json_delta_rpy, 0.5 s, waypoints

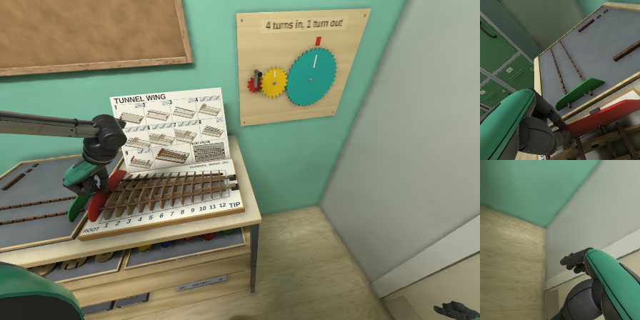R 301 -432 711, 0 0 -100, 100 0 0, 96, tips 15 -12 123, 21 106 124, 4 106 125, -13 107 122, -28 104 102. L 345 525 935, -3 9 -100, 49 -87 -9, 0, tips 15 -40 124, 16 -54 126, 6 -45 64, -10 -43 57, -22 -41 52. Base. Head 15 30. Camera 152 24 1287, 75 23 -62, 26 -96 -4

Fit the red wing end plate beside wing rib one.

{"right": {"position": {"x": 0.0, "y": -0.1, "z": -0.1}, "thumb": {"thumb_x": 0.0, "thumb_y": 0.1, "thumb_z": 0.0}, "index": {"index_x": 0.0, "index_y": -0.1, "index_z": 0.0}, "ring": {"ring_x": 0.0, "ring_y": -0.1, "ring_z": 0.0}}, "left": {"position": {"x": -2.4, "y": -1.3, "z": -10.8}, "rotation": {"roll": 0.9, "pitch": -2.8, "yaw": 0.0}, "thumb": {"thumb_x": 1.5, "thumb_y": -8.3, "thumb_z": -2.7}, "index": {"index_x": 1.8, "index_y": 8.8, "index_z": -3.0}, "middle": {"middle_x": 0.0, "middle_y": 0.5, "middle_z": 0.2}, "ring": {"ring_x": -0.1, "ring_y": 0.7, "ring_z": 0.2}, "little": {"little_x": 0.4, "little_y": 0.1, "little_z": 0.6}}}
